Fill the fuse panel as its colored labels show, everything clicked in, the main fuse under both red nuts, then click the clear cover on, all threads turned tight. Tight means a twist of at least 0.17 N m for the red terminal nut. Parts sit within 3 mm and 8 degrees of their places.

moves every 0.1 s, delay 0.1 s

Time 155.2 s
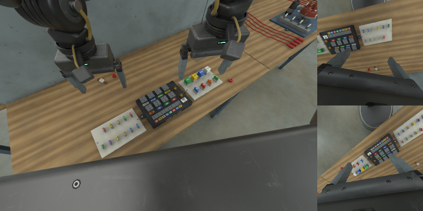C561 R529570314500600500401500484110e591494321 L458579308500600500401500484110e400490293

hold
R500501500500502500500 L500501500500498500500
R500503501500505500500e500498498 L499502500500495500500
R501506502500510500500e501495496 L497505500500490500500
R501508503500515500500e501493495 L495507500500484500500
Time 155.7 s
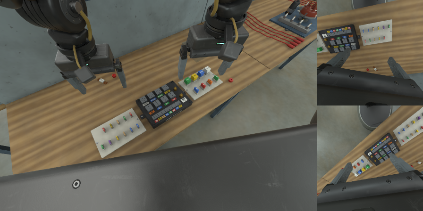C561 R529571314500600500401500489110e591494321 L457580308500600500402500479110e400490294

R501510503500518500500e500493494 L495508500500481500500
R501511503500519500500e499496497 L495509500500480500500
R501511504500520500500 L495509500500480500500
R501510504500520500500 L495509500500480500500
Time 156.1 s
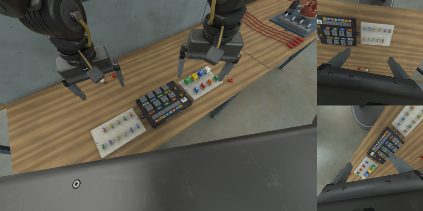C561 R530576315500600500401500514110e591492319 L455584308500600500412500453110e398492295

R501511504500520500500 L495509500500480500500
R501511503500519500500 L495509501500480500500
R501511503500519500500 L495509500500480500500
R501511504500520500460 L495509500500480500460
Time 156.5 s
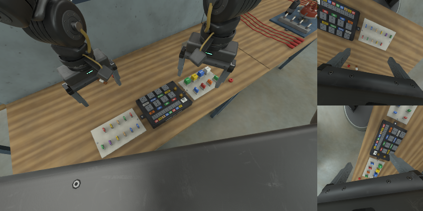C561 R530580317500600500409500542110e591495321 L453587308500600500429500430110e396495296

R501511504501520500460 L495509500500480500460
R501511504501519500460e499504503 L495509500500480500460e498504501
R502511503500519500460 L495509500500479500460
R502511503500519500460 L495508500500480500460
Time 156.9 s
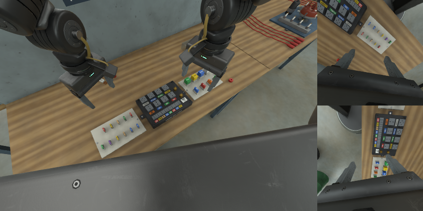C561 R531585319500600500425500566082e590497324 L451591308500600500452500412078e395498297

R501511503500520500460 L495509500500480500460
R501511504500520500463 L495509501500480500462
R501511504500520500500 L495509500500480500500
R501510504500519500500 L495509500500480500500
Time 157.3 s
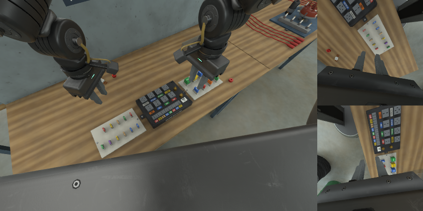C561 R531589320500600500446500584024e590500326 L449595308500600500480500402021e393501298

R501510503500519500500 L495509500500480500500
R501511503501519500500e499505504 L495509500500480500500e498503502
R501511503501520500500e499505504 L495509500500480500500
R501511504500520500500e499506504 L495509500501480500500
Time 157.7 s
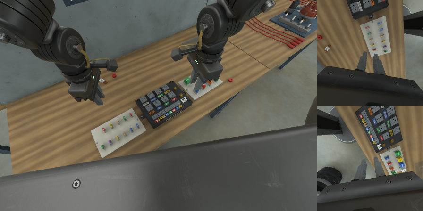C561 R532594322500600501472500596023e589504328 L447599308500600500509500400019e392503299

R501511504500519500500 L494509500500480501500
R501511504500519500500 L495508500500480501500
R501511503500519500500 L495509500500480500500
R501511503500520500500 L495509500500480500500
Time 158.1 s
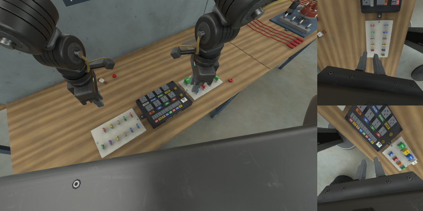C561 R532599323500600500500500600023e589507330 L445603308500600500537500407019e391505300

R501511503500520500500 L495509500500480500500
R501511504500519500500 L495509500500480500500
R502511504500519500500 L495509500500480500500
R502511504501520500500e499506503 L495509501500480500500
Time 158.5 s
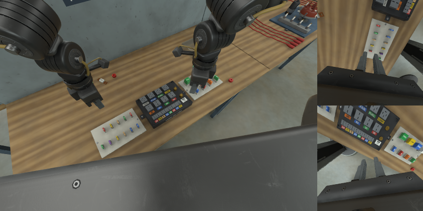C561 R533603325500600500528500596023e589511332 L443606309500600500563500422019e389509301

R501511503501520500500e499505503 L495509500500480500500
R501511503500519500500 L495509500500480500500
R500511503500519500500 L495509500500480500500e498504501
R501511504500520500500 L495509500500480500500
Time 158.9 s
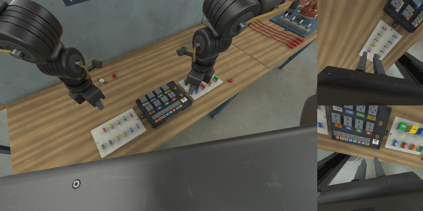C561 R533608326500600500554500584023e588514333 L441610309500600499582500443019e387512302

R501511504500520500500 L495509500501480500500
R502511503500520500500 L495509500500480500500
R501511503500519500500 L495508500500480500500
R501511504500519500500 L495508500500480500500
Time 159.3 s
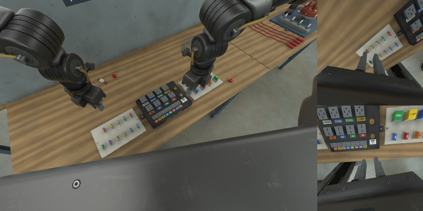C561 R534613328501600500576500565023e588518335 L439614309500600499595500469019e386515302

R501510504500520500500 L495509500500480500500
R501511503501520500500 L495509500500480500500
R501511503501519500500e499506502 L495509500500480501500
R501511503500519500500e499506502 L495509500500480501500e499504501
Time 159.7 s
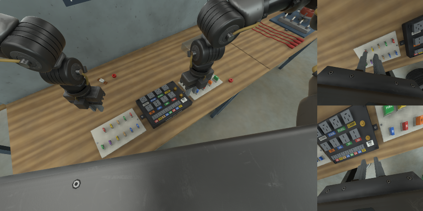C561 R534618329500600500591500542023e588522336 L437618309500600500600500498019e384518302

R501509503500516500500 L496508500500483500500
R501506502500512500500 L497505501500487500500
R501503501500507500500 L498503500500493500500
hold
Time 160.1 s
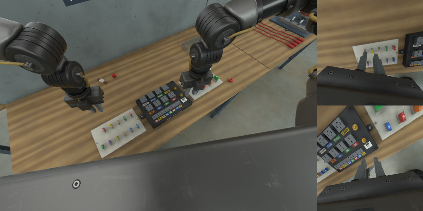C561 R534621330500600500598500522023e588524337 L435621309500600499598500520019e383520302

hold
R500500500
B500500498
B500500492
B500500484
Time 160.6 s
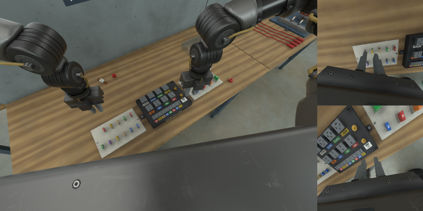C561 R534621331500600500598500521023e588525337 L435621309500600500598500521019e383521302

B500500476
B500500468
R502500500 B500500461
L501500501 B500500453
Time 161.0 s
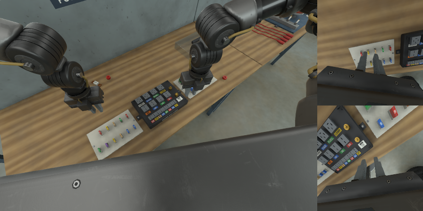C561 R534621331500600500598500521023e588525337 L435621309500600500598500521019e383521302

R501500499 B500500448
B500500441
B500500435
R501500500 B500500430
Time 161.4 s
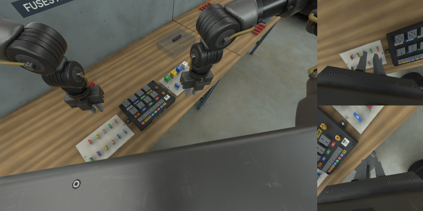C561 R535621330500600500598500521023e589525337 L435621309500600500598500521019e383521303

B500500425
B500500422
B500500420
B500500416
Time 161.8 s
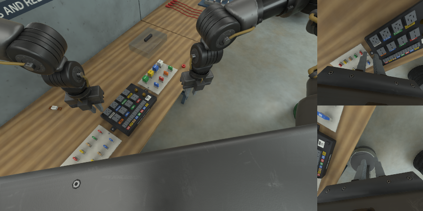C561 R535621330500600500598500521023e588525337 L435621309500600500598500521019e383521302

L501500500 B500500414
B500500414
B500500414
B500500413
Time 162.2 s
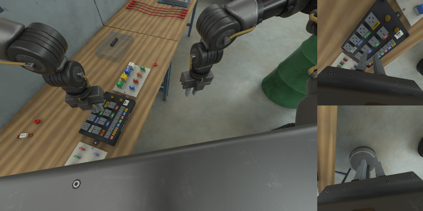C561 R535621330500600500598500521023e588525337 L435621309500600499598500521019e383521303

B500500415
B500500417
B500500419
B500500423
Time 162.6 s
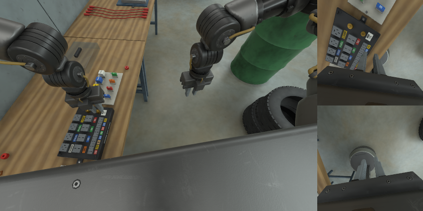C561 R535621330500600500598500521023e589525337 L435621309500600499598500521019e383521303

B500500428
B500500433
L499499499 B500500439
B500500445
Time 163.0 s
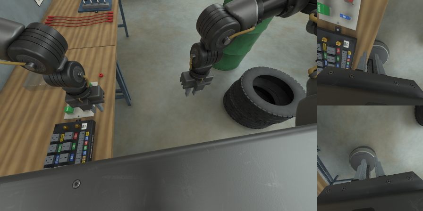C561 R535621330500600500598500521023e588525337 L435621309500600499598500521019e383521303

L499500499 B500500451
B500500457
B500500465
R499500500 B500500473
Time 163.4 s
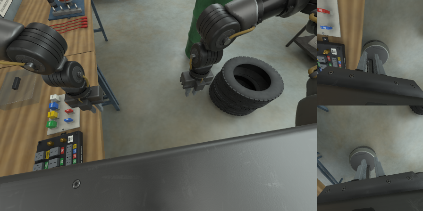C561 R535621330500600500598500521023e588525337 L435621309500600500598500521019e383521303

B500500482
L499500499 B500500490
R498499500 L498500499 B502500496
B510500500
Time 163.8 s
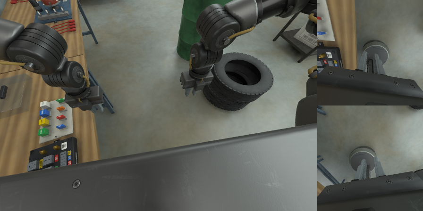C561 R534621330500600500598500521023e588525337 L435621309500600500598500521019e383521303

B523500501
L500501503 B537500501
B548500501
R500503504 B557500501
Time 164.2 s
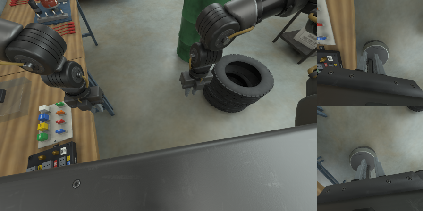C561 R534620331500600500598500521023e588525339 L435620310500600500598500521019e383521304

B562500501
B565500501
B563500501
B560500501
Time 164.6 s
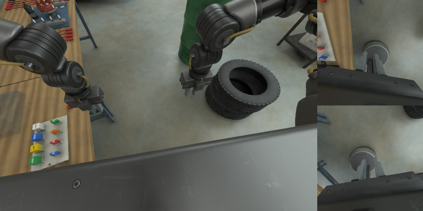C562 R534621330500600500598500521023e588525337 L435621309500600500598500521019e383521302

B553500500
B543500500
B530500500
B517500501
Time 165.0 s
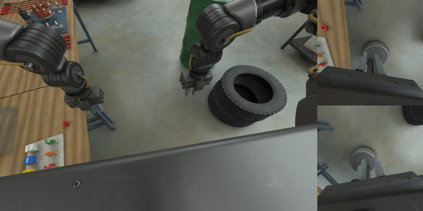C562 R534621330500600499598500521023e588525336 L435621309500600499598500521019e383521301

B505500502
B500500506
B499500512
B500500519
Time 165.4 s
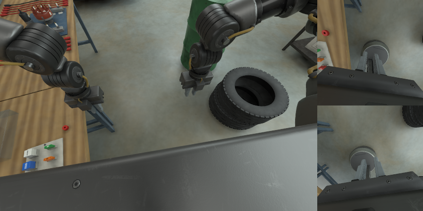C561 R534621331500600500598500521023e588525337 L435621309500600499598500521019e383521302

B500500526
R498500501 L499501501500499500500 B500500532
L499500499 B500500538
B500500544
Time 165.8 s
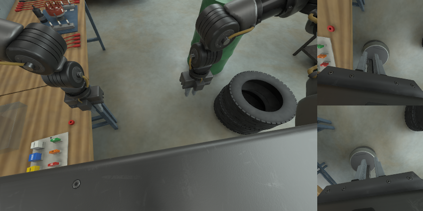C562 R534621330500600500598500521023e588525337 L435621309500600499598500521019e383521302

B500500549
L499500500 B500500555
L499500500 B500500560
B500500565
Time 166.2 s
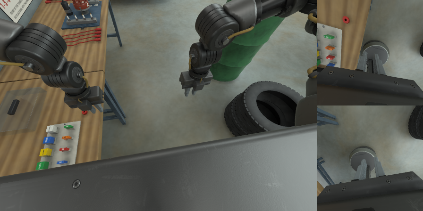C561 R534621331500600500598500521023e588525337 L435621309500600500598500521019e382521302

B500500569
B500500574
R499500500 B500500576
B500500580
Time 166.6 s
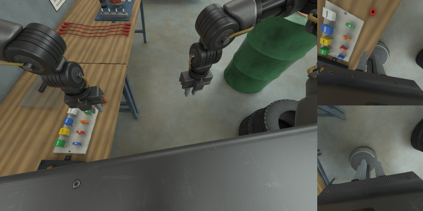C561 R534621331500600500598500521023e588525337 L435621309500600500598500521019e382521302

B500500582
B500500584
B500500587
B500500587
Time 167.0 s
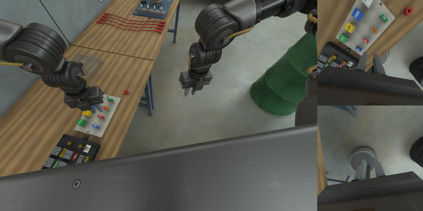C561 R534621331500600500598500521023e588525337 L435621309500600500598500521019e382521302

L500500499 B500500589
B500500588
B500500588
B500500588
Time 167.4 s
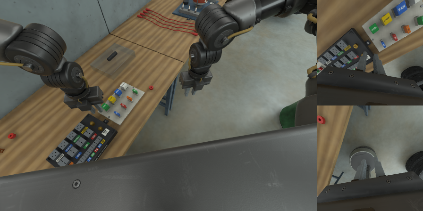C561 R534621331500600500598500521023e588525337 L435621309500600500598500521019e383521302

B500500587
B500500584
B500500581
B500500579
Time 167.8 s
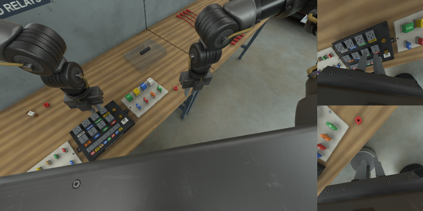C561 R534621331500600500598500521023e588525337 L435621309500600500598500521019e383521302

B500500576
B500500573
B500500568
B500500562
